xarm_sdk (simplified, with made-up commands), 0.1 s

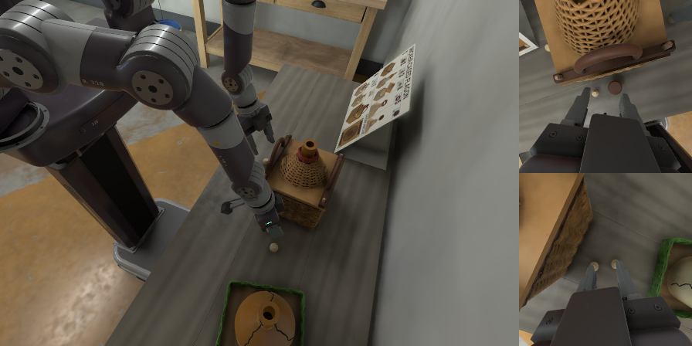R 547 -32 91, 32 10 -94, 57 -82 10, 38. L 423 176 154, 36 -1 -93, -48 -86 -17, 55. Base. Camera 603 -359 766, -19 56 -80, 93 38 4
right.set_servo_cartesian([546.7, -32.1, 91.2, 173.8, -18.6, 36.6])
right.set_gripper_position(344)
left.set_servo_cartesian([422.8, 175.9, 153.8, -169.7, -18.2, -32.3])
left.set_gripper_position(493)
base.move(0.0, 0.0, 0.0)

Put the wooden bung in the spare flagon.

right.set_servo_cartesian([546.9, -34.8, 88.2, 174.2, -19.6, 34.0])
left.set_servo_cartesian([419.7, 172.1, 144.8, -170.7, -20.1, -29.4])
base.move(-0.1, -0.1, 0.0)
